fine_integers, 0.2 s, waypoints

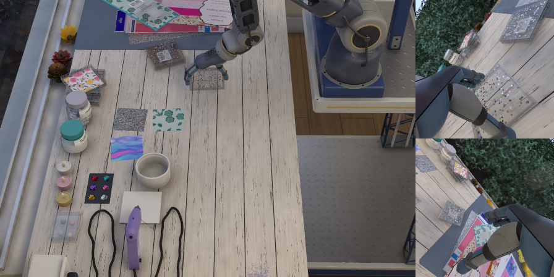R 569 -134 267, 0 0 -100, 100 0 0, 81, tips 13 -10 103, 18 89 104, 3 90 105, -11 90 102. L 596 61 57, 6 0 -100, -100 -4 -6, 81, tips 13 19 99, 17 -91 104, 3 -91 105, -10 -90 102. Camera 534 1540 1416, 3 -67 -74, -100 -2 -2
56853,-13393,26698,-22220,-22196,32,8060,1251,-1033,10330,1776,8897,10428,329,8961,10529,-1056,8988,10218,59626,6078,5735,-22374,21459,-593,8060,1322,1873,9932,1742,-9057,10353,292,-9062,10455,-1046,-9021,10160

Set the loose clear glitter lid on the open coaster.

56863,-13397,26685,-22224,-22204,22,8060,1251,-1032,10330,1776,8896,10428,329,8961,10529,-1056,8988,10219,63103,6055,8348,-23104,20661,-559,8060,1223,1300,10072,1744,-8728,10428,353,-8983,10476,-1038,-8740,10243
